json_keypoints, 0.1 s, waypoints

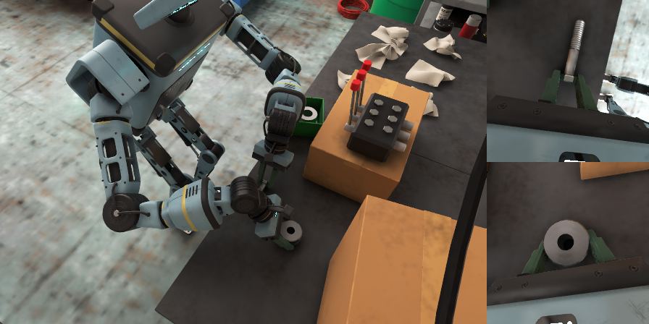R 648 -267 19, 60 19 -78, 30 -95 0, 63. L 505 -143 19, 0 -36 -93, -100 4 -2, 27. Camera 733 -675 870, -30 52 -80, 87 50 0
{"right": {"points": [575.5, -289.8, 112.2, 635.1, -227.6, 19.0, 660.0, -306.7, 19.0]}, "left": {"points": [505.1, -99.2, 130.3, 482.0, -141.9, 18.1, 528.9, -143.9, 19.0]}}

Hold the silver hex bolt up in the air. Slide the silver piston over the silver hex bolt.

{"right": {"points": [573.8, -289.1, 124.2, 635.0, -231.8, 31.0, 656.8, -301.4, 31.0]}, "left": {"points": [506.1, -97.1, 140.8, 496.2, -141.6, 29.3, 516.2, -142.6, 29.7]}}
